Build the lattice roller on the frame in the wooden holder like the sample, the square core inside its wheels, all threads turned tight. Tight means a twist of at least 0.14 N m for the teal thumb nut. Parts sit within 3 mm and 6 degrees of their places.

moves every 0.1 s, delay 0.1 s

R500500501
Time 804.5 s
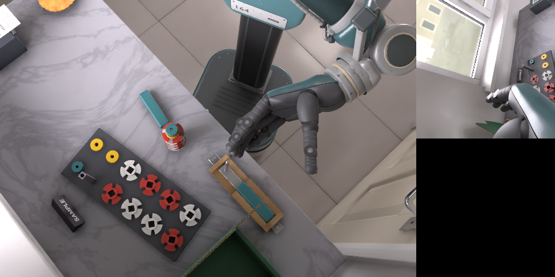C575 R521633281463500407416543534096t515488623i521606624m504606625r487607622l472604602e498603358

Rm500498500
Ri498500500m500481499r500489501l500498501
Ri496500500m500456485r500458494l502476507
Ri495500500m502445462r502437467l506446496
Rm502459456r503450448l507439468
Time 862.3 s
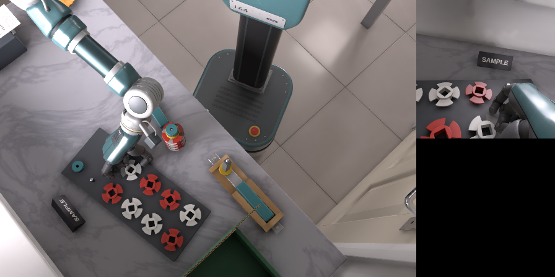C575 R451741293518591462409500458033t516513610i515580610m506544574r490540566l478539559e410669376

R501500501
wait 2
R501500500t501503497i501497497
R501501500t501505497i501495498
Ri501495498
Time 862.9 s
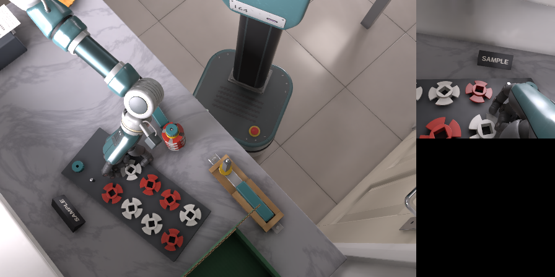C575 R451741293518591462409500458032t516514609i515579609m506544574r490540566l478539559e410669375

Rt500504499i501495500
Rt499502499i500498499
R501498501t500505499i501495498m500500498r500500498l501501498
R501492500t500507498i501493497m500500497r500500497
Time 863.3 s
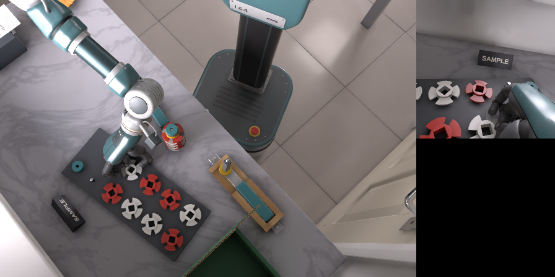C575 R451741293518591462409500458029t516517607i516577608m506544574r490540566l478539559e410669375

R502482500499500500500m500500497r500500497l501501497
R507470499496502498500m500500497r500500497e500487504
R512461497492505497500m500500497r500500497l501500498
R519455495488507496500m500500497r500500497l500500498
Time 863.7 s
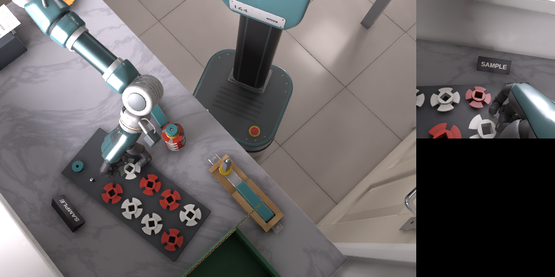C575 R452733292518589458408500460028t517517607i516578608m506544570r490540562l479540556e410665376

R525455495486508495500
R531456496486507494500m500500497r500501497l500500498
R536459498488504495500e511485481
R541466502492500497500m500500497r500501497l500501498
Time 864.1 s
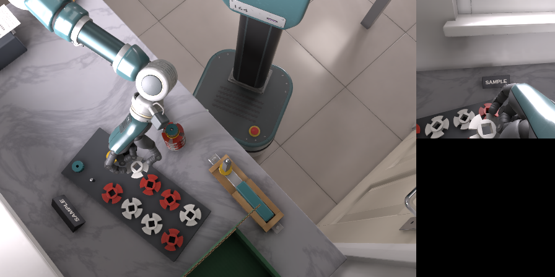C575 R461716290519579442405500469028t517517607i516578608m506544567r490540559l479540554e411662373

R545475507497497499500
R549485513503497501500m500501498r500501498l500501498
R552493517507500503500
R554499518511504504500e546477449
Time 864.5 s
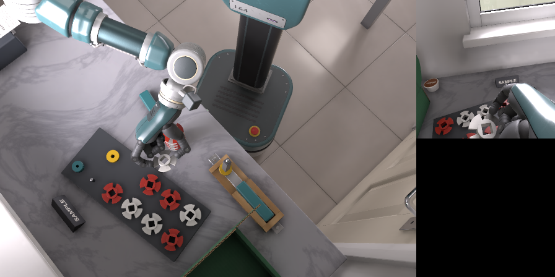C575 R481705293521576439406500467028t517517607i516578608m506544564r490542556l478541551e423654356

R554503518513507504500e560465451
R549504517514507504500e563460463
R541506515513507504500e557466474
R528507511510505502500e539482484
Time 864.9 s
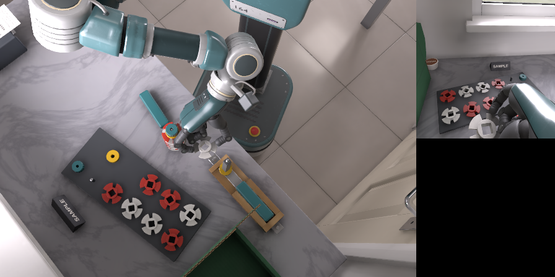C575 R502706301512587452403500476029t517517607i516578608m506545563r490542556l478541551e448640339

R517507507506503501500
R508504503503501500500
R503501501
hold
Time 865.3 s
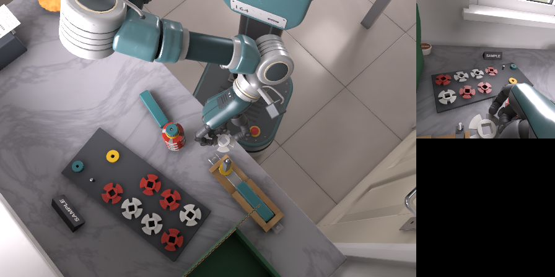C575 R508709303509590458402500480029t517517607i516578608m506545563r490542556l478541551e454638336

hold
R503500492500501500500
R504500484
R505501480501501500500
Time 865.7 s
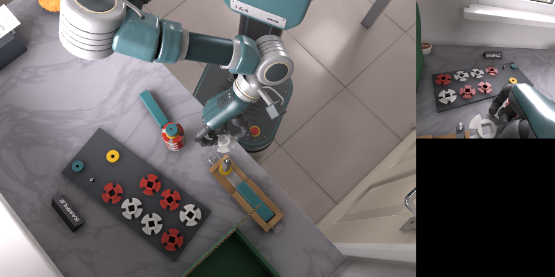C575 R508709302509591458402500480029t517517607i516578608m506545563r490542556l478541551e454639336

R505501481501501500500
R504502486500502500500
R503504491
R502508496500501500500
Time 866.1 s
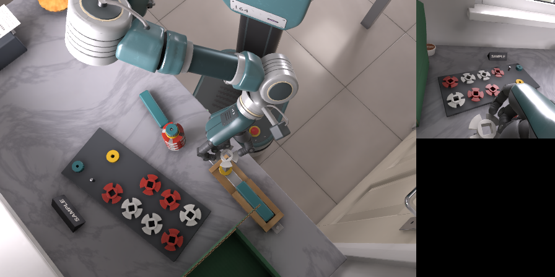C575 R509709294508591459402501482029t517517607i516578608m506545563r490542556l478541551e456640334

R502512499
R501512501
R501510501
R501506501
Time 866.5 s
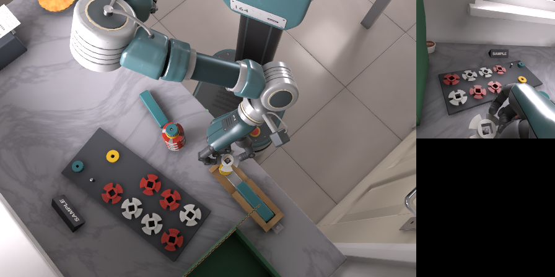C575 R510714293508591459401501483029t517517607i516578608m506545563r490542556l478541551e457643333

hold
hold
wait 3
R501501501
R501502501
